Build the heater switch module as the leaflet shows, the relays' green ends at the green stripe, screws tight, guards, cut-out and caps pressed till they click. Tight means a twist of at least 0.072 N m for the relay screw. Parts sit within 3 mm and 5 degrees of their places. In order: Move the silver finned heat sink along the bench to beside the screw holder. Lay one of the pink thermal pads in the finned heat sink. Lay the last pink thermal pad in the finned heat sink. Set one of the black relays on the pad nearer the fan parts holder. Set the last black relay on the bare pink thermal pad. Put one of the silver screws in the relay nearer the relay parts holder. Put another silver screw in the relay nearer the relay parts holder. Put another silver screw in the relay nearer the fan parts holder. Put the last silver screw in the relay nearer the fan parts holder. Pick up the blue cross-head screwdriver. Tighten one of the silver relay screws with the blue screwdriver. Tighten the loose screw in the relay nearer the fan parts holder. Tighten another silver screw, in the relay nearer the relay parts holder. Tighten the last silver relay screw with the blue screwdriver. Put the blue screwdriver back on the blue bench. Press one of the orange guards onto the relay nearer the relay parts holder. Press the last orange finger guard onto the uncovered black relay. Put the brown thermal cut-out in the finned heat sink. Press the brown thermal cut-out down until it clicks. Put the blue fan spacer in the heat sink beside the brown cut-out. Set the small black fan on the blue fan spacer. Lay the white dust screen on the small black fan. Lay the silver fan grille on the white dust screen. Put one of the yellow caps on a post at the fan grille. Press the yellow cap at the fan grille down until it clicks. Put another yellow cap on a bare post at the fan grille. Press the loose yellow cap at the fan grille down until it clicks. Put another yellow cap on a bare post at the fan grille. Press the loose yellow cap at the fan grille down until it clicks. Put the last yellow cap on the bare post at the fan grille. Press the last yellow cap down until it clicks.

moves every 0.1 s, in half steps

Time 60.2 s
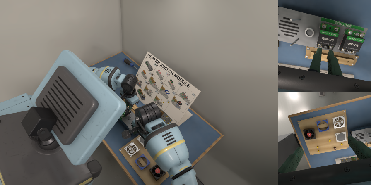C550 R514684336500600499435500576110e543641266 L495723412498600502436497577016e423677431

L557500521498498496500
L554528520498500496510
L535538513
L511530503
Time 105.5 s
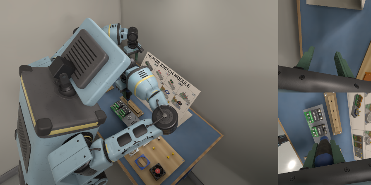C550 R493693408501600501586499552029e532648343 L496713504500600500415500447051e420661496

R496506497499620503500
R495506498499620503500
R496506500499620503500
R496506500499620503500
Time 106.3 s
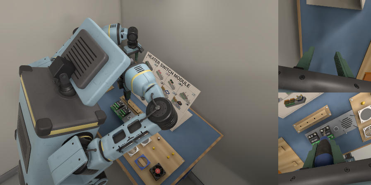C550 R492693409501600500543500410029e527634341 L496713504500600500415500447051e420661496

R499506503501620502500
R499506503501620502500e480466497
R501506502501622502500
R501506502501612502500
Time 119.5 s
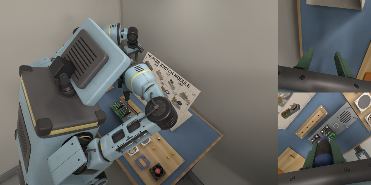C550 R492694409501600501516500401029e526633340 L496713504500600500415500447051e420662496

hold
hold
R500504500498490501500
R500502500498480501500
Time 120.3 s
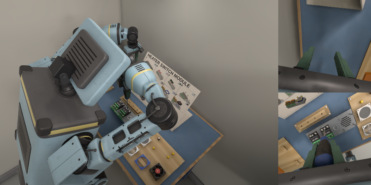C550 R492690409500600500549500413029e527633340 L496713504500600500415500447051e420661496

R497488495500390500500e510520501
R494488494500388500500
R489488492499388498500
R485490490499388498500
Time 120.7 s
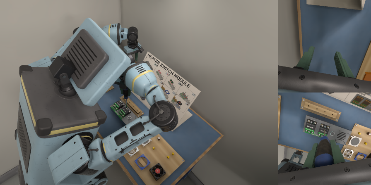C550 R491688407500600500595500469029e529638341 L496713504500600500415500447051e420661496

R484492488500388500500
R487496489500388500500
R487500489500386500500e507524505
R484500488500388500500e504520507
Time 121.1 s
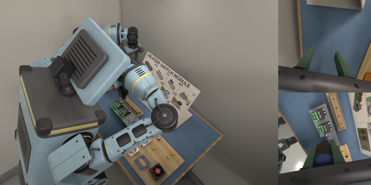C550 R488687405500600500586500551029e531644342 L496713504500600500415500447051e420661496

R485498490500388500500
R485500490499386498500
R486500492502388499500
R490500494500388500500
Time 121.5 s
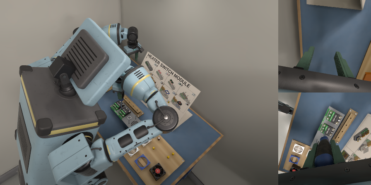C550 R485687402500600501509499600029e532650344 L496713504500600500415500447051e420662496

R493500495499388498500
R494500497499394498500e500520512
R497500499500436500500
R500500500500476500500
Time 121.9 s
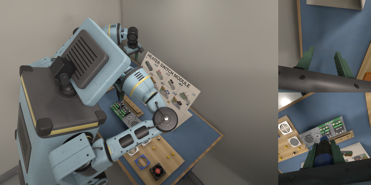C550 R484687402500600500451500587029e532655346 L496713504500600500415500447051e420662496

hold
hold
R502508499500502500500e502496495
R502516499500504500500e503492489
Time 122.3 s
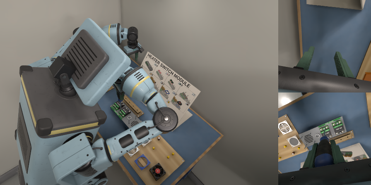C550 R484688402500600500450500586029e532654346 L496713504500600500415500447051e420662496

R504520498500506500500e501490490
R504520498500506500500e503492489
R502522499500504500500
R500516500500510500500
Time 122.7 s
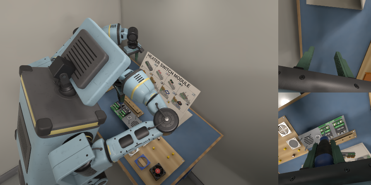C550 R485693402500600500453500589029e533653344 L496713504500600500415500447051e420662496

R499510498500546500500
R501504497501586502500
R501504497501606502500e500476488
R501504497499610503500
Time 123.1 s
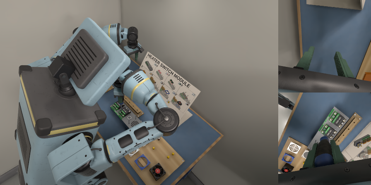C550 R485693401500600501515499599029e533651342 L496713504500600500415500447051e420661496

R499504498498610501500
R499504498498610501500e493470492
R498504496498610501500
R498504496498610501500
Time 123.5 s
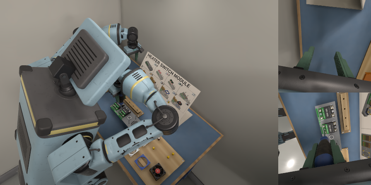C550 R484693401500600501583500556029e532645340 L496713504500600500415500447051e420662496

R497504499498608501500
R497504499498606501500
R497504499498608501500
R497504499500608500500
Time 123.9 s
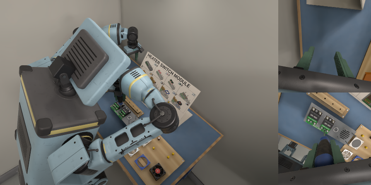C550 R484693401500600500599500489029e530639339 L496713504500600500415500447051e420661496

R499504498499610503500
R500506500499610503500
R498506501498612501500
R498506501498610501500e480462497
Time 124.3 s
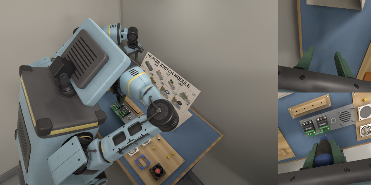C550 R484693401500600501550501414029e528633338 L496713504500600500415500447051e420661496

R498506501498608501500
R500506500498610501500
R500506500498610501500
R501506502498604501500
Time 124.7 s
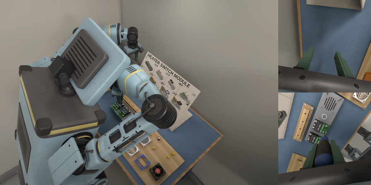C550 R484693402499600501471501404029e523625337 L496713504500600500415500447051e420661496

R500506500497568499500
R500506500499526498500
hold
hold
R500492500
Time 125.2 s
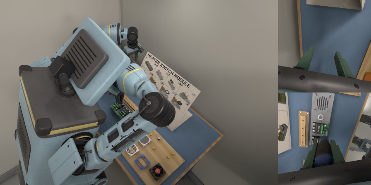C550 R483693402500600501452500412029e521622337 L496713504500600500415500447051e420661496

R499480503500492500500
R498482501500452500500
R499492498499406498500e516526505
R499498498499384498500e522534506
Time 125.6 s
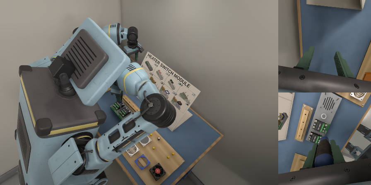C550 R483690402500600500487500401029e523624337 L496713504500600500415500447051e420661496

R499500498500382500500
R499500498500384500500
R501500497500382500500
R502500499502382499500
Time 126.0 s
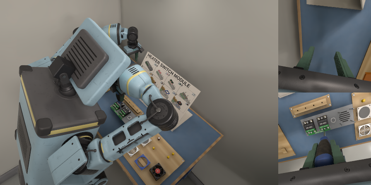C550 R483690401500600500569500427029e528633338 L496713504500600500415500447051e420661496

R502500499502382499500e513532507
R502500499499382498500
R502500499499382498500
R502500499500382500500
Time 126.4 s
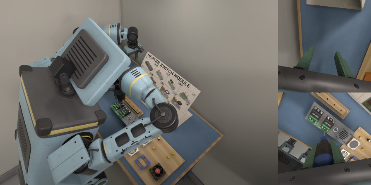C550 R484690401500600500600500508029e531641340 L496713504500600500415500447051e420661496

R503500501502382499500
R501500502501382497500e504526511
R501500502499380498500
R501498502499380498500
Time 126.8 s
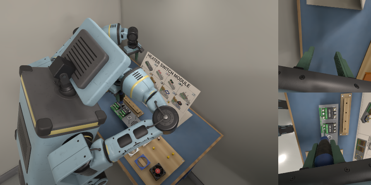C550 R484690401500600500556500583029e532648342 L496713504500600500415500447051e420661496

R502500504500382500500
R501500502500382500500
R499500503499380498500
R499502503501382497500e500524512
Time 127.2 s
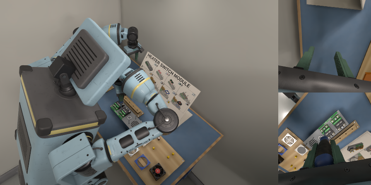C550 R485690402500600500470500595029e533656345 L496713504500600500415500447051e420661496

R497504504502382499500
R498506501500382500500
R498508501499388498500e499522510
R498514501499430498500e501508502
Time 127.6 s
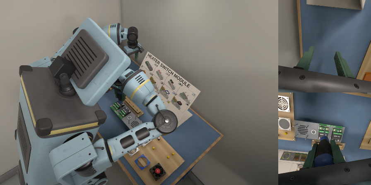C550 R484691402500600500408500540029e533661348 L496713504500600500415500447051e420661496

R498518501500482500500e503498494
R502512499500546500500e505490488
R502512499500594500500e503484489
R504512498498616501500e504482486
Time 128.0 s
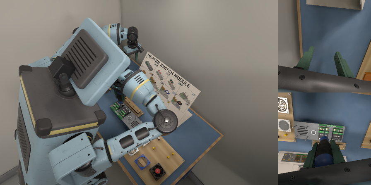C550 R484692402500600500414500551029e533658346 L496713504500600500415500447051e420662496

R504512498499622503500e502482487
R503512496498620501500e500480491
R501512497498622501500e500480491
R500512496498622501500e499474489
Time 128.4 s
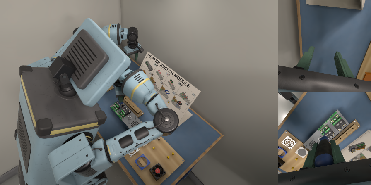C550 R484692402499600501497499600029e533653344 L496713504500600500415500447051e420662496

R500512496498620501500
R500512496498622501500
R501512497498622501500
R499512498496622502500e494474494
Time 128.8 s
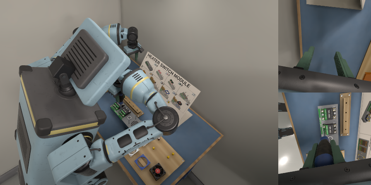C550 R484692401500600502576499565029e532647341 L496713504500600500415500447051e420662496

R498512496496622502500e492468493
R498512496496620502500e490468494
R496512497496620502500e492470493
R496512497497620504500e487470498
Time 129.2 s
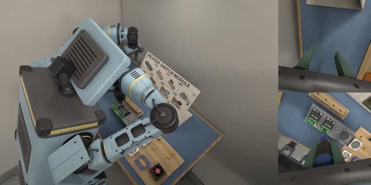C550 R484692401501600502598500481029e530639340 L496713504500600500415500447051e420662496

R496512497497620504500e486468496
R497512499497622504500e486470496
R497514499497620504500e485470497
R498514501497620504500e483468498
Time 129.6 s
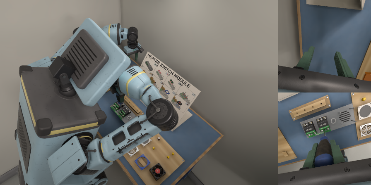C550 R483692402501600501547501412029e527631338 L496713504500600500415500447051e420662496

R498514501498620505500e482468496
R498514501498622505500e480468497
R500514500499614503500e480470497
R500514500499572503500e488484500
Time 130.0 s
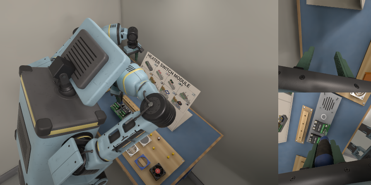C550 R483692402501600501463501407029e522623337 L496713504500600500415500447051e420661496

Re498498501
hold
hold
R500514500499502503500
R500510500
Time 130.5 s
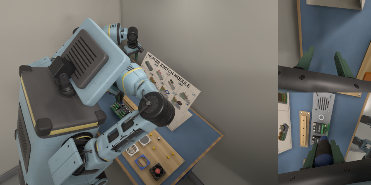C550 R483692402501600501453501412029e521622337 L496713504500600500415500447051e420661496

R500498500
R499486498499494503500
R499484498500452500500
R499490498500406500500
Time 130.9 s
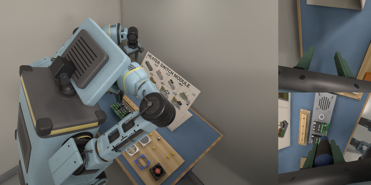C550 R483690402500600500467500406029e522623337 L496713504500600500415500447051e420661496

R499498498500388500500
R500500500500384500500
R501500497499380498500e518536508
R501500497501380497500
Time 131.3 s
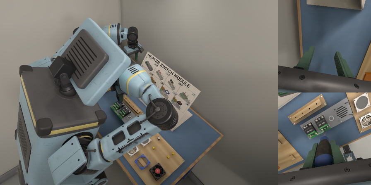C550 R483690401500600500551500414029e527632338 L496713504500600500415500447051e420661496

R501500497502382499500
R502500499500382500500
R502500499500382500500e511532508
R500500500499382498500
